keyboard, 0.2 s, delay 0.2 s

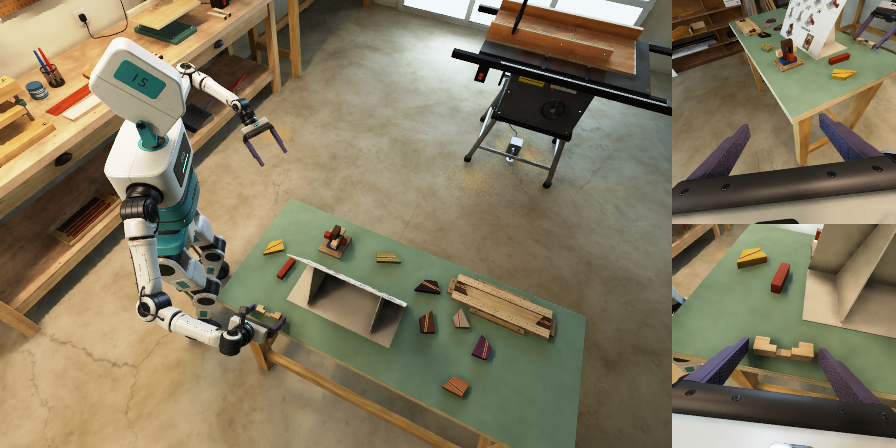R -211 1330 585, 28 69 67, 92 0 -38, 118. L -244 1190 1271, 55 59 -59, -73 0 -69, 118. Base. Camera 1349, 2 80 60, 100 -3 0

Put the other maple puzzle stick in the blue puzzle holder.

R> x33
